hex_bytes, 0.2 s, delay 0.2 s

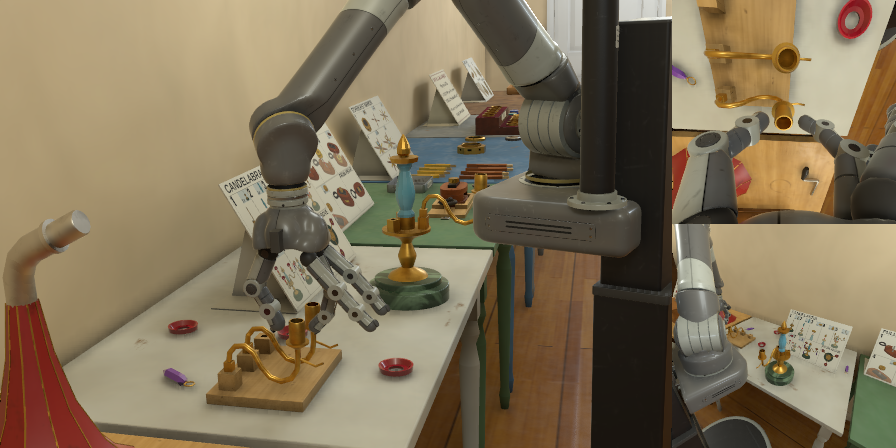R -82 434 1201, 0 100 1, 96 0 -29, 38, tips 0 -32 176, 30 124 157, 0 29 178, -30 122 159. Base. Camera 1374, -1 24 97, 100 5 0

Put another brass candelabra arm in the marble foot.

7FF80180E800800800D828008318008008008008007D17FD800800800800800800
